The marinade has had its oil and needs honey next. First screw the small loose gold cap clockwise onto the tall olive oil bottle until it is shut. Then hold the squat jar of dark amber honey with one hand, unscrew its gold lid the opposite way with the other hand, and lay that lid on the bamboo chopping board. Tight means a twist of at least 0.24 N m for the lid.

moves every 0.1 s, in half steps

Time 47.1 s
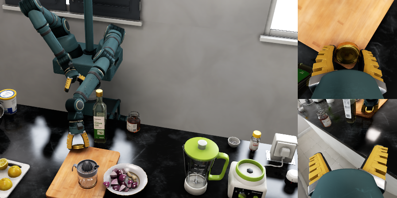C534 R419785694549547427417501445087e353690740 L432806597512585448402500478054e453744699

L500510500
L500500500
hold
hold
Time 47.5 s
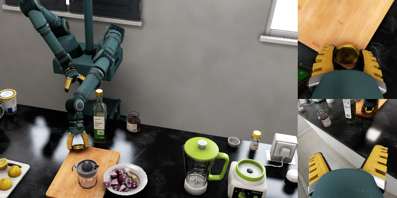C534 R419785694549547427417501445087e353690740 L432806597512585448402500478054e453744699

hold
hold
hold
L500500500500500500532
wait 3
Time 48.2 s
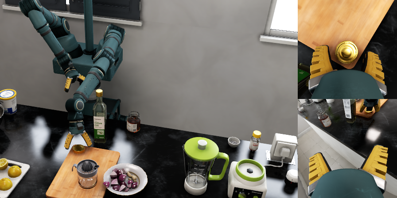C534 R419785694549547427417501445087e353690740 L432806597512585448402500478084e453744699

hold
hold
L500496500
L499486502
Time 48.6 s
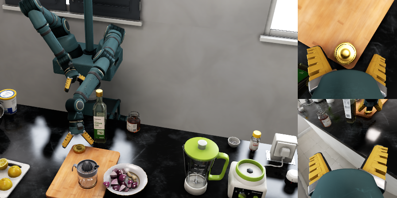C534 R419785694549547427417501445087e353690740 L432806597512585448402500478087e453744699

L494472506
L480454519499500502500
L457444531498502506500
L430446544495502509500
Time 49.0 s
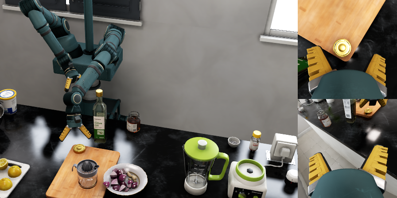C534 R419785694549547427417501445087e353690740 L427797601510585448402498478087e456733701

L415456558495500509500
L429464576497498503500
L462468591499496498500
L507474600502492488500
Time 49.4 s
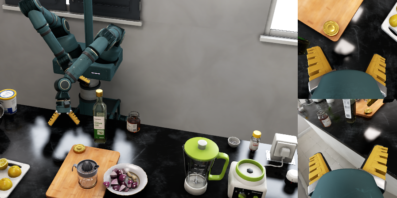C534 R418785694549547427417501445087e353690740 L413788617508583445403495477087e455714706

L542480603504490480500
L566486600505488478500
L579490591505484476500
L591492580503480478500
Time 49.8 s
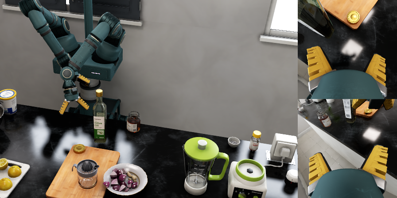C534 R418785694549547427417501445087e353690740 L425785638525582448405509469087e459697715

L598494570498478480500
L606498556493474483500
L612500543487470488500
L620502530482466490500
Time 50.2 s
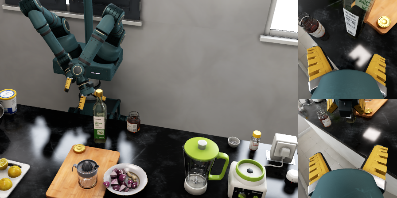C534 R418785694549547427417501445087e353690740 L447784651544575450415517451087e465688721

L619504520477466493500
L618506511474468496500
L611504507473470498500
L596504506475474499500
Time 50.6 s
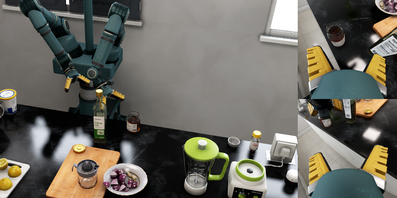C534 R418785694549547427417501445087e353690740 L473785655558564450430508429087e472687723

L574504506480482498500
L549502504486488498500
L530500503492492500500
L513500500
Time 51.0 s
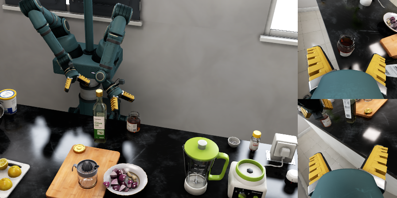C534 R419785694549547427417501445087e353690740 L485785656564558449437500422087e475688723

hold
hold
hold
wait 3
L506510495
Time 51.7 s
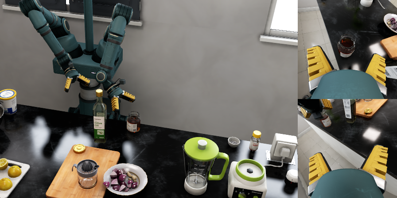C534 R419785694549547427417501445087e353690740 L485786656564558449438500422087e475688723

L511524491
L519538485
L527546481498498499500
L530546476
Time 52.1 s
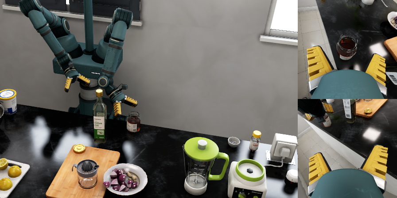C534 R419785694549547427417501445087e353690740 L489793652564557449438500422087e476694719

L530542476
L527534479
L524526484
L514516488
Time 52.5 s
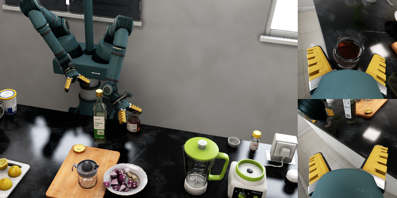C534 R419785694549547427417501445087e353690740 L495801648565557449438500421087e477701714

L509510492
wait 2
L500500500
hold
L500500500500500500460
L500500500500500500460
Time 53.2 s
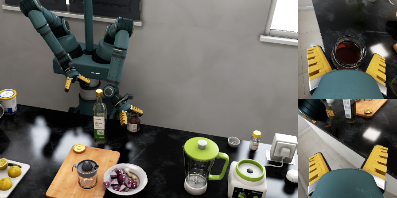C534 R419785694549547427417501445087e353690740 L496802647565557449438500421087e478702714

L500500500500500500460
hold
L500500500500500500460
L500500500500500500460
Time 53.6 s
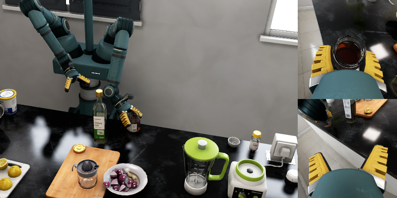C534 R419785694549547427417501445087e353690740 L496802647565557449438500421065e478702714

L498498499500500500490
L498488499500500500490
L500474500500502500490
L513470498
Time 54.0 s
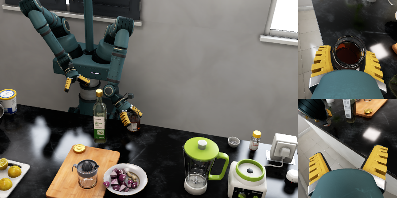C534 R419785694549547427417501445087e353690740 L496800647564557449438500422065e478700715

L526474496
L553484491
L573492487
L586498485
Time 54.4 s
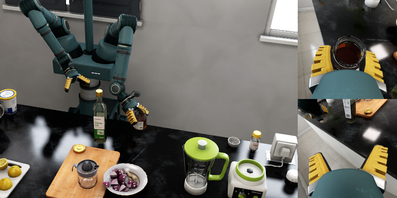C534 R419785694549547427417501445087e353690740 L507797645564557449438500422065e483699717

L591498484
L591498484
L591496484
L588496485
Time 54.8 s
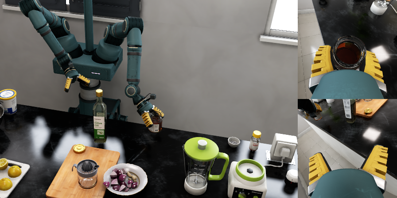C534 R419785694549547427417501445087e353690740 L527797641564557449438500422065e491702718

L575498487
L553504491
L531512495
L513518498
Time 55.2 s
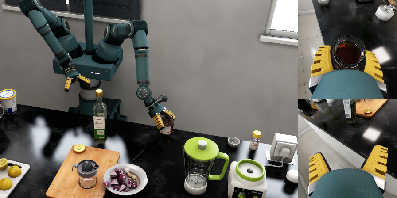C534 R419785694549547427417501445087e353690740 L539798639564557449438500422065e496706718

L504518499
L500514500
L498512501
hold
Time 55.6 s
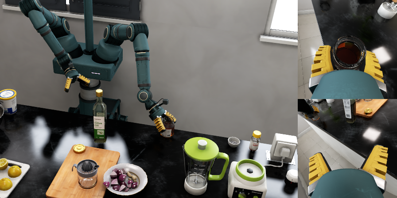C534 R419785694549547427417501445087e353690740 L540802638564557449438500422065e497709716

hold
hold
L500498500
hold
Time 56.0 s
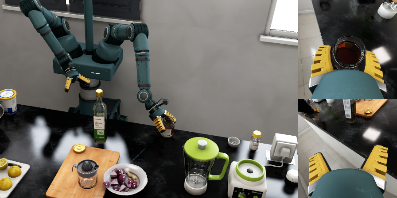C534 R419785694549547427417501445087e353690740 L540802639564557448438500422065e497709716

hold
hold
hold
hold
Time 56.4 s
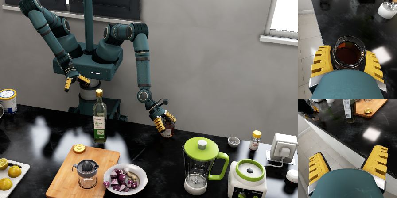C534 R419785694549547427417501445087e353690740 L540802639564557449438500422065e497709716

hold
hold
L500500500500500500521
hold
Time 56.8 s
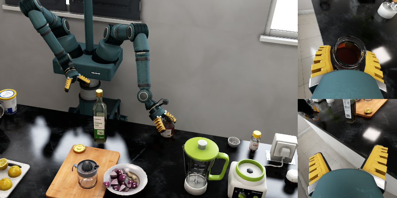C534 R419785694549547427417501445087e353690740 L540802638564557448438500422065e497709716

hold
hold
hold
hold
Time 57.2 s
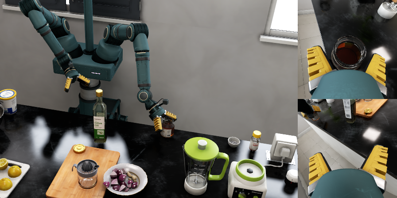C534 R419785694549547427417501445087e353690740 L540802638564557448438500422087e497709716

L498500501
L492496506
L483488514
L470476524
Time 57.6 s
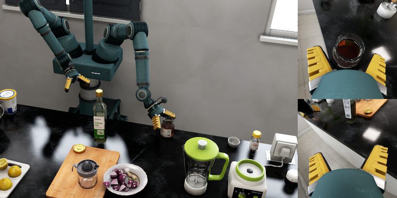C534 R419785694549547427417501445087e353690740 L538800641564557449437500422087e496707717

L458464533
L450450539501498502500
L448440539505498506500
L458432535510500509500
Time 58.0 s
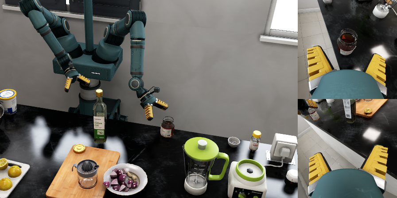C534 R419785694549547427417501445087e353690740 L527789649563560450438499422087e493695724

L464428529512500514500
L472436523512500514500
L478450516510500514500
L486466510508500509500
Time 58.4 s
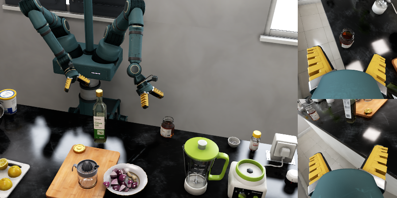C534 R418785694549547427417501445087e353690740 L521776653556569455438499422087e491683734

L494480506505500506500
L498492501
hold
hold
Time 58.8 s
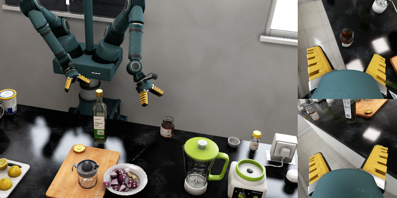C534 R419785694549547427417501445087e353690740 L520774654555571456438500422087e491681736

L500500500
hold
hold
hold
